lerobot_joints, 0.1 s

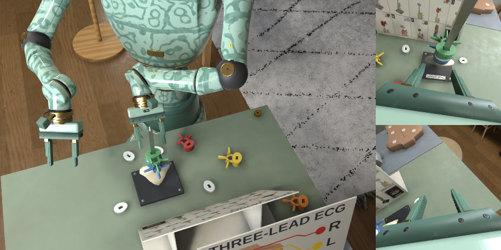R joints 43 28 -45 96 47 -84 -119, 595 -171 216, 64 9 -77, 15 -99 0, 61. L joints 67 10 -105 100 68 -126 -13, 441 52 155, 62 29 -73, 42 -91 -1, 63. Torso joints 396. Base. Camera 1144 300 1218, -59 -11 -80, -19 98 0
{"right_j1.pos": 42.9, "right_j2.pos": 28.1, "right_j3.pos": -45.2, "right_j4.pos": 95.5, "right_j5.pos": 47.5, "right_j6.pos": -84.3, "right_j7.pos": -119.5, "right_grip.pos": 55, "left_j1.pos": 67.2, "left_j2.pos": 10.4, "left_j3.pos": -105.1, "left_j4.pos": 100.3, "left_j5.pos": 67.6, "left_j6.pos": -126.0, "left_j7.pos": -12.9, "left_grip.pos": 58, "t1.pos": 396.3, "forward.pos": 0.0, "left.pos": 0.0, "turn_left.pos": 0.0}

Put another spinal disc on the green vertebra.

{"right_j1.pos": 42.9, "right_j2.pos": 28.1, "right_j3.pos": -45.2, "right_j4.pos": 95.5, "right_j5.pos": 47.4, "right_j6.pos": -84.3, "right_j7.pos": -119.5, "right_grip.pos": 55, "left_j1.pos": 65.6, "left_j2.pos": 12.4, "left_j3.pos": -113.8, "left_j4.pos": 105.2, "left_j5.pos": 53.8, "left_j6.pos": -115.5, "left_j7.pos": -20.9, "left_grip.pos": 58, "t1.pos": 396.3, "forward.pos": 0.1, "left.pos": 0.0, "turn_left.pos": 0.0}
